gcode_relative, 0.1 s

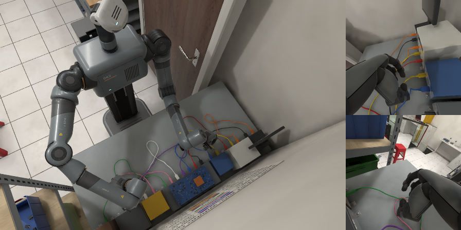R 530 -282 125, 16 -20 -97, -91 -41 -6, 10, tips 17 28 107, 26 65 109, 6 44 75, -13 40 66. L 584 256 113, 33 -7 -94, 30 -94 17, 6, tips 18 -29 107, 25 -61 108, 6 -44 74, -13 -41 67. Base. Camera 674 -149 1342, -26 25 -93, 53 84 7

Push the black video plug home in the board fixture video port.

T2 G91 G1 X3.9 Y-15.8 Z-9.9 A-0.7 B0.2 C-0.2 S7.2
